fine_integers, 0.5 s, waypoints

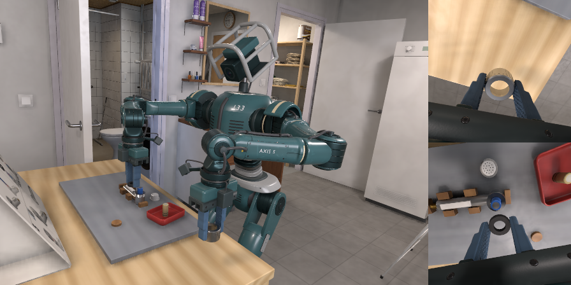R 508 -35 101, 0 1 -100, 0 100 1, 33. L 519 341 106, -1 0 -100, -100 0 1, 43. Base. Camera 963 755 467, -70 -67 -24, -70 71 7
50835,-3517,10147,-33,31376,198,3277,51903,34067,10588,22186,-22157,-73,4346,0,0,0

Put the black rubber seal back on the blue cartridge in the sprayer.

48159,-3493,9111,-22,31420,207,0,51887,34056,10647,22170,-22189,-82,3354,1,-15,-1
